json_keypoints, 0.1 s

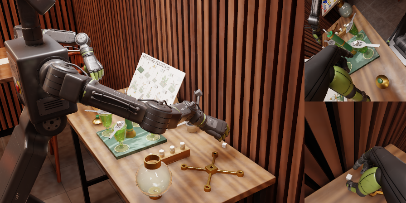R 646 -266 77, 46 34 -82, 58 -81 -1, 18, tips 15 24 124, 15 70 125, 6 43 74, -10 41 66, -21 39 59. L 298 277 214, 0 0 -100, 0 100 0, 72, tips 15 12 123, 15 -106 124, 6 -43 74, -10 -40 66, -22 -39 59. Base. Camera -186 -1270 858, 42 80 -43, 87 -49 -7
{"right": {"points": [590.9, -306.7, 176.0, 634.9, -250.6, 77.7, 656.9, -281.2, 77.3], "thumb": [15.3, 23.7, 124.1], "index": [15.2, 69.7, 125.5], "middle": [5.8, 43.1, 74.3], "ring": [-9.6, 40.6, 66.1], "little": [-21.2, 39.2, 59.3]}, "left": {"points": [298.4, 277.3, 334.4, 298.3, 322.8, 214.3, 298.3, 231.3, 214.5], "thumb": [15.2, 11.9, 122.9], "index": [14.9, -105.8, 123.6], "middle": [6.2, -43.3, 74.1], "ring": [-9.8, -40.4, 66.2], "little": [-21.6, -39.4, 59.0]}, "base": [0.0, 0.0, 0.000]}

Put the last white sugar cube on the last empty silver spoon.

{"right": {"points": [593.1, -316.6, 157.5, 642.9, -262.9, 60.7, 662.5, -294.7, 60.3], "thumb": [14.9, 23.9, 124.1], "index": [14.9, 70.3, 125.4], "middle": [6.2, 43.1, 74.0], "ring": [-9.6, 40.6, 66.3], "little": [-20.7, 38.9, 59.0]}, "left": {"points": [298.3, 277.2, 334.5, 298.1, 322.8, 214.4, 298.2, 231.2, 214.6], "thumb": [15.4, 11.7, 123.6], "index": [14.9, -106.0, 123.7], "middle": [6.2, -43.7, 73.4], "ring": [-9.8, -40.4, 65.8], "little": [-21.4, -39.4, 59.1]}, "base": [-0.2, -0.1, 0.000]}
